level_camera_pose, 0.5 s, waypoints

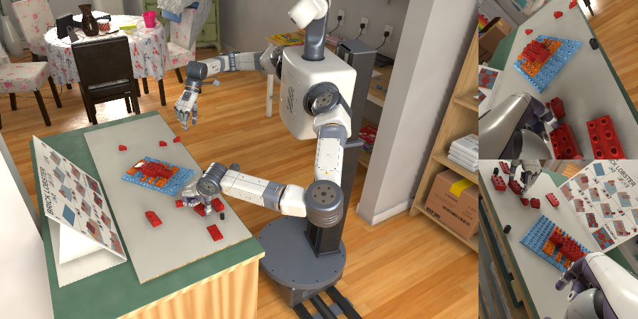R -208 761 1307, 0 100 0, -45 1 -90, 25, tips 15 20 124, 15 75 125, 6 43 74, -10 40 66, -22 40 59. L -139 860 916, 0 100 0, 71 0 -70, 29, tips 15 -15 124, 15 -75 126, 6 -43 74, -10 -40 66, -21 -39 60. Base. Camera 888, 0 58 81, 100 1 0
R448690577500600500455501410025t500500500i500500500m500500500r500500500l500500500 L465715479500600500571500430029t500500500i500500500m500500500r500500500l500500500 B500500500

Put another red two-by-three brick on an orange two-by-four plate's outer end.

R448690577500600500455501410024r500500499l501500500 L465711479500600500571500430012t501479497i503521496m500500494r500500495l501500496
